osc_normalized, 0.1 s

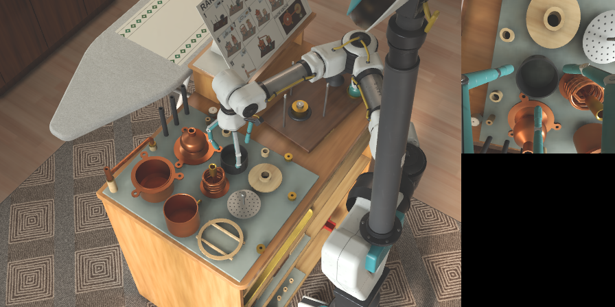R 542 -190 79, 0 0 -100, 21 98 0, 95, tips 0 -54 199, 47 27 199, -47 27 199. Base. Camera -146 678 1615, 37 -45 -81, -81 -58 -4

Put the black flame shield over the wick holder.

[0.003, -0.003, -0.036, 0.000, 0.000, 0.000, -0.09, 0.000, 0.000, 0.000, 0.000, 0.000, 0.000, 0.000, 0.000, 0.000, 0.000, 0.000, 0.000]
